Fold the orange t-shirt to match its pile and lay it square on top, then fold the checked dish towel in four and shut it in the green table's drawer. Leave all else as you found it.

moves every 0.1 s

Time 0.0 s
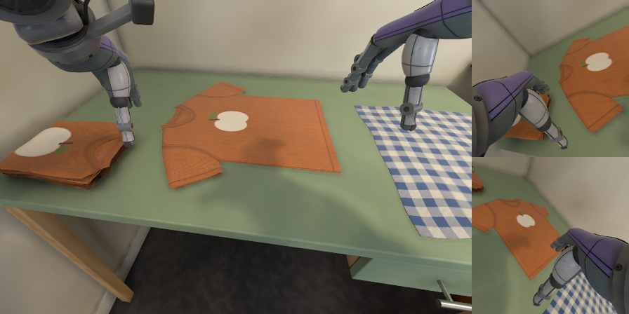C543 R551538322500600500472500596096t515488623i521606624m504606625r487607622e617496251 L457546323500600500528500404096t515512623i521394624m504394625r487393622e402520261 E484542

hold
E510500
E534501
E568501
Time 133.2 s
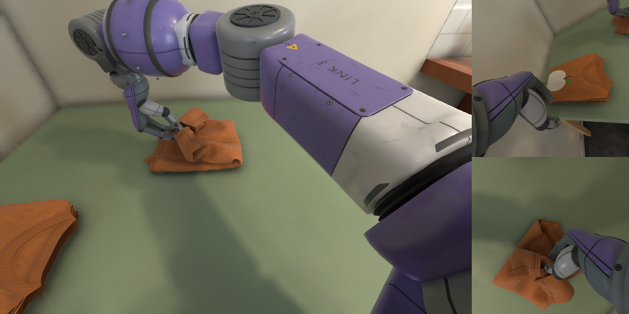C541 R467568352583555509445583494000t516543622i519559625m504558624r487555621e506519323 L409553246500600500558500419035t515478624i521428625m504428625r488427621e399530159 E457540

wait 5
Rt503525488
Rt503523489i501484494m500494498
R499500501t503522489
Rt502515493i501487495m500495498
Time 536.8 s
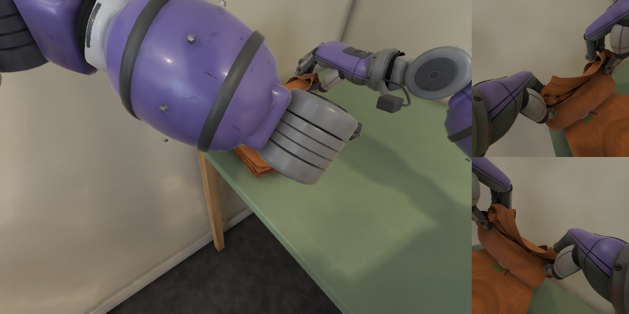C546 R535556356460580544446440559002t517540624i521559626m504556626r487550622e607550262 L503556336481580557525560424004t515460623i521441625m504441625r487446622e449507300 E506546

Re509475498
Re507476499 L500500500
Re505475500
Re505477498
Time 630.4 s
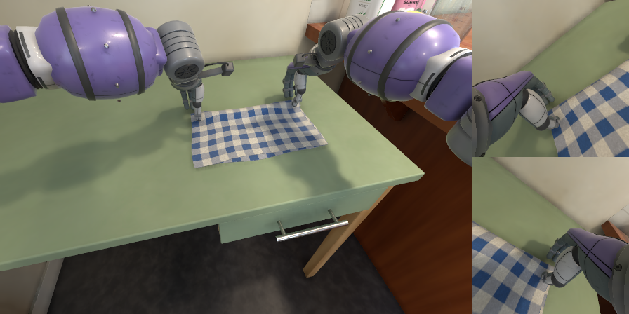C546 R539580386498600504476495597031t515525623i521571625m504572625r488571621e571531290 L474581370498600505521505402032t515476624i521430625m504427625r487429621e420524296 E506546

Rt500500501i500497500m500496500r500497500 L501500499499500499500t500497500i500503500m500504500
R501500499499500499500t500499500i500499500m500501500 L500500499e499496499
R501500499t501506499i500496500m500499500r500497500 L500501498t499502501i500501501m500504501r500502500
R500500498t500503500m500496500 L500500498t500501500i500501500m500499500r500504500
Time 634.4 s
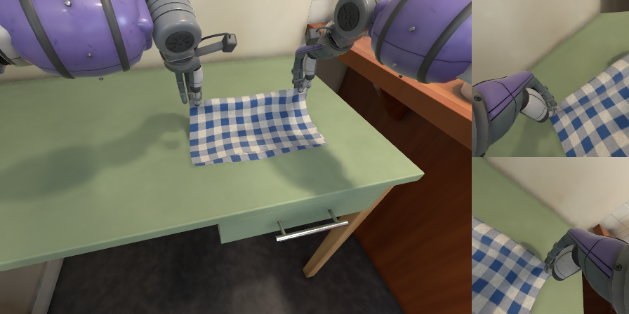C546 R541567378499600504476496597000t516542622i521556625m505557624r488553621e581524286 L475567362499600503520503402000t517458623i522444626m504445624r487449622e417516294 E506546

R502490493 L502490492
R502489493 L502490492t501481492
R502492492 L502490492
R502491492 L502490492m500505498
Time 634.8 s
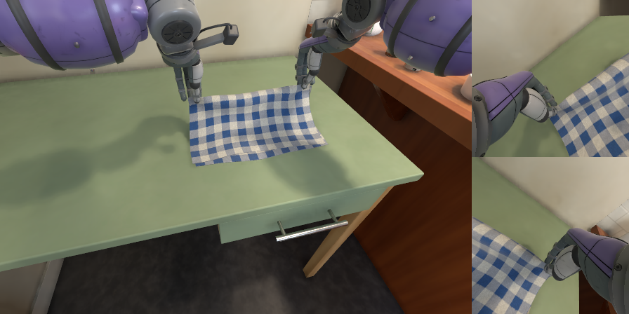C546 R542563375499600504476496597000t516542622i521556625m505557624r488553621e585522284 L476563359499600503520503402000t517458623i522444626m504445624r487450622e416514293 E506546

R502491491 L502491492
R501492492 L502493493
R502494494 L501494494
R501496496499500500500 L501496496
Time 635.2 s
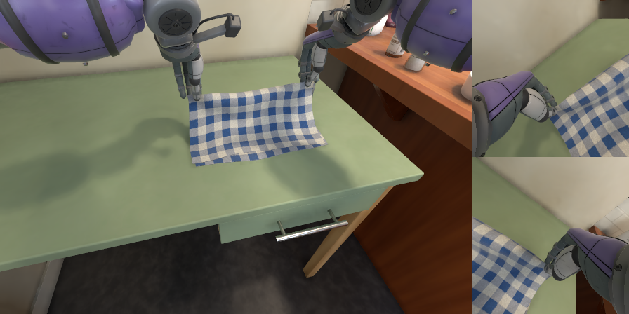C546 R543560372499600504476496597000t516542622i521556625m505557624r488553621e587520283 L477560356499600503520503402000t517458623i522444626m504445625r487450622e416512292 E506546

hold
hold
hold
hold
R500501501 L500501501
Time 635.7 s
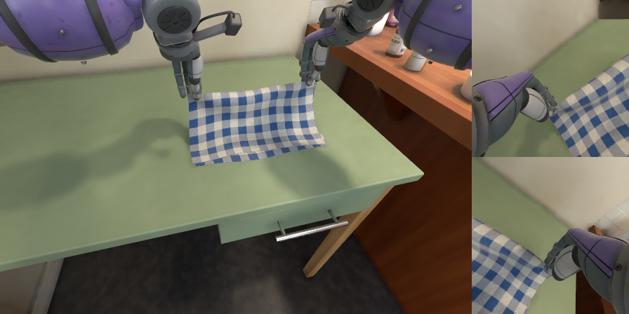C546 R543560372499600503476497597000t516542622i521556625m505557624r488553621e588520282 L477560355499600503520503402000t517458623i522444626m504445625r487450622e416512292 E506546

R499503502 L500502502
R499505503 L499505503
R499506504 L499506504
R499507504 L499507505
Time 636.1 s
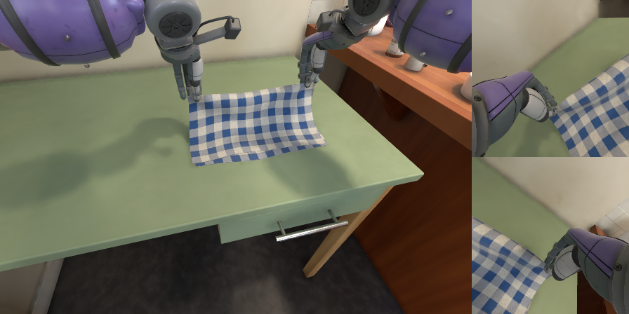C546 R543562373499600503476497597000t516542622i521556625m505557624r488553621e587521283 L477561357499600503520503402000t517458623i522444626m504445625r487450622e416513293 E506546

R499507505501500500500 L499507505
R499507505 L498508505
R499508505 L498508505501499501500
R498508505 L499508505
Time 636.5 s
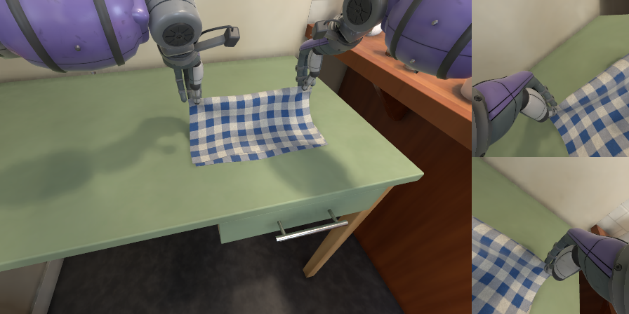C546 R542565375499600504476496597000t516542622i521556625m505557624r488553621e585522284 L476565359498600504521504402000t517458623i522444626m504445625r487450622e417515293 E506546

R499508505 L499508505500500500500
R499508506 L499508505
R499508505 L499508505
R498508505 L499508505
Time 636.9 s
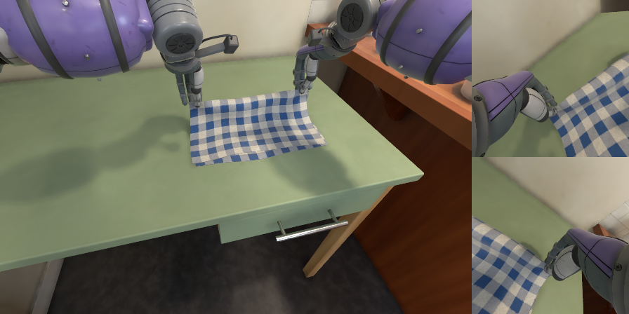C546 R542568377499600504476496597000t516542622i521556625m505557624r488553621e583524285 L476568361499600503521503402000t517458623i522444626m504445625r487450622e417517294 E506546

R499508505 L499508505
R499508505 L499508505
R499508505 L499508505
R499508505 L499508504
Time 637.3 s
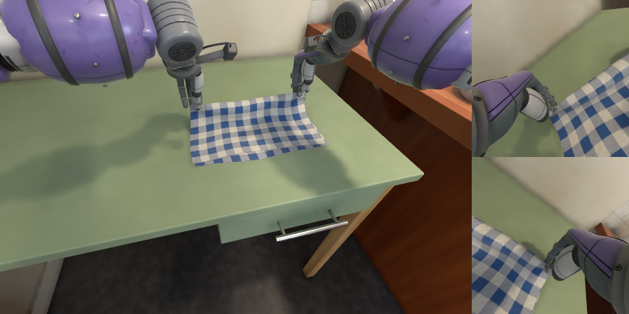C546 R541572379499600504476496597000t516542622i521556625m505557624r488553621e581526287 L475571363499600503521503402000t517458623i522444626m504445625r487450622e418519294 E506546

R499508504 L499508504
R499508504 L499509504
R499508504 L499509505
R499508504 L499508504
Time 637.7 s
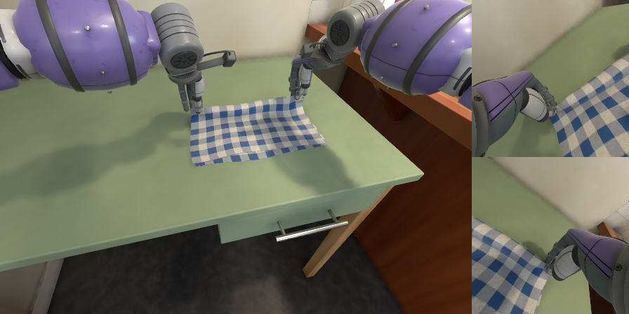C546 R541575381499600504476496597000t516542622i521556625m505557624r488553621e579528288 L475575364499600503520503402000t517458623i522444626m504445625r487450622e418521295 E506546

R499507504 L499506503
R499506503e496499502 L499505502
R499504502 L499504502e500500500
R500502501 L500503501e502498501
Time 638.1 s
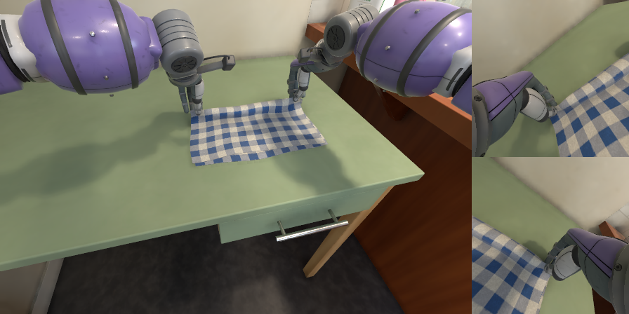C546 R540577382499600504476496597000t516542622i521556625m505557624r488553621e577528288 L474577366499600503521503402000t517458623i522444626m504445625r487450622e419521295 E506546

hold
hold
hold
L499500501
R500500501t501513495m500496499 L499500502t500487495i498510496m500504499r500498500
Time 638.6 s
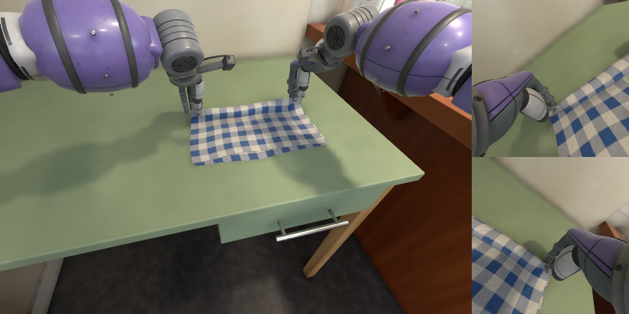C546 R540577382499600504476496597000t516542622i521556625m505557624r488553621e577528288 L474577366499600503521503402000t517458623i522444626m504445625r487450622e419521295 E506546

R500501502t501510496i500492497m500497499 L499501502t499497499i498504498m500501500r500495500
R500501503t501509497i500493498 L499501503t499506501i499498500m500497501r500492500
R500501503t500505498i500495498m500498499r500502500 L499501503t499509501i500496500m500495500r500492500
R499501503t499497501i499501500m500501501r500506500 L499500503501500499500t499507501i500497500m500497500r500496500
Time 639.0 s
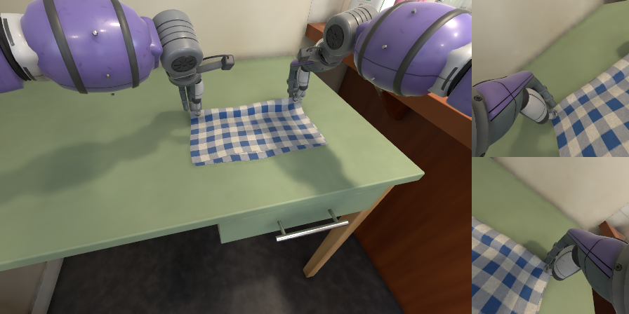C546 R540577383499600504476496597000t516541622i521556625m504557624r488554621e576529289 L474577367499600503520503402008t515465624i521442625m504441625r487441621e419521295 E506546

R499501503t499490502i500506501m500505501r500508500 L499500503t500507500i500495500m500495500r500495500
R499500503t499491502m500504501 L499500503t500502500i500498500m500498500r500497500
R500500503t500490501i500508500m500506500r500507500 L499500503t500504500i500495500m500495500r500494500
R499500503t500497500i500502500m500501500r500503500 L500500503501500501500t500502500i500497500m500498500r500497500
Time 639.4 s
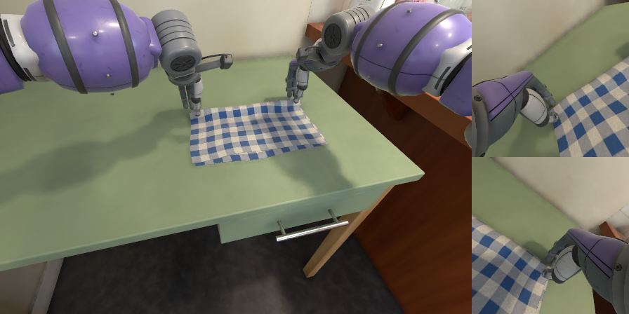C546 R540577384499600504476496597017t515531624i521563625m504563625r488563621e574529289 L474577368500600504521504402018t515469624i521437625m504437625r487436621e419521295 E506546

R499500503501500500500t500494500i500506500m500506500r500506500 L500500503t500505500i500494500m500494500r500495500
R499500503t500498500i500502500m500502500r500502500 L500501503t500502500i500498500m500498500r500498500
R500500503t500494500i500506500m500506500r500506500 L499500503t500506500i500495500m500494500r500495500
R499500503501500501500t500498500i500502500m500502500r500502500 L499500503501500500500t500503500i500498500m500498500r500498500
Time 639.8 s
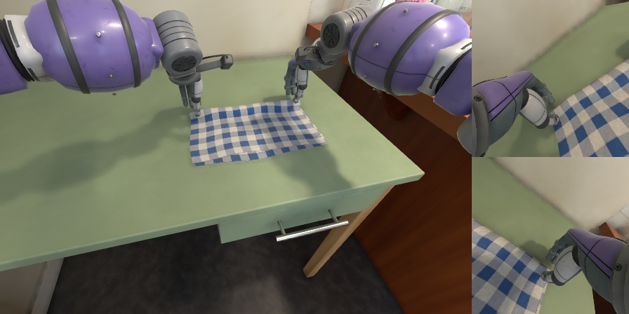C546 R540577386499600505476495597027t515526624i521568625m504568625r488568621e573529290 L473577369499600505521505402028t515474624i521432625m504432625r487431621e420522296 E506546

R499500503t500494500i500506500m500506500r500506500 L499500503t500506500i500494500m500494500r500494500
R500500503501500500500t500498500i500502500m500502500r500502500 L500500503501500500500t500502500i500498500m500498500r500498500
R499500503501500500500t500493500i500506500m500506500r500506500 L500500503501500500500t500506500i500494500m500494500r500494500
R499500503501500500500t500498500i500502500m500502500r500502500 L500500503501500500500t500502500i500498500m500498500r500498500
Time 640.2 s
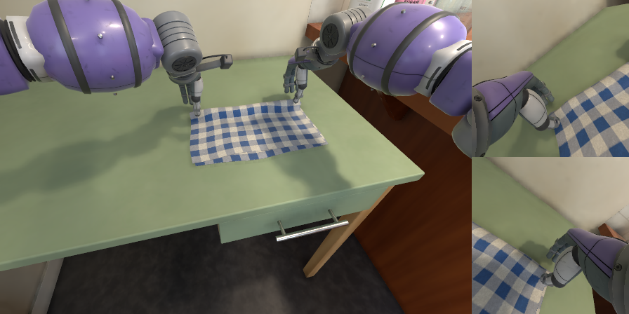C546 R539577387498600506476494597037t515521624i521573625m504573625r488574622e572530290 L473577371499600507521507402038t515479624i521427625m504426625r487426622e420522296 E506546

R499500503501500500500t500493500i500506500m500506500r500506500 L499500503502500500500t500506500i500494500m500494500r500494500
R499499503502500500500t500498500i500501500m500502500r500502500 L499499503t500502500i500498500m500498500r500498500
R499499503t500493500i500506500m500506500r500506500 L499499502501500501500t500506500i500494500m500494500r500494500
R500499503502500501500t500498500i500502500m500502500r500502500 L500499503502500501500t500502500i500498500m500499500r500498500
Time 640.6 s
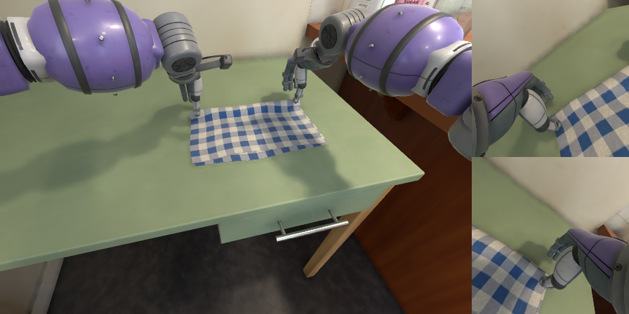C546 R539577388498600508476492597045t515517624i521577625m504577626r488577622e571530290 L473577372498600508521508402045t514483624i521423625m504422625r487422622e420522296 E506546

R500499503t500494500i500506500m500506500r500506500 L500499503t501507500i500494500m500494500r500494500
R500499503502500500500t500498500i500502500m500502500r500502500 L499500503502500500500t501502500i500499500m500499500r500499500
R499499503502500500500t501494500i500506500m500506500r500506500 L499499503t500506500i500495500m500494500r500495500
R499499502t501498500i500502500m500502500r500502500 L499499502501500500500t500502500i500498500m501498500r500498500
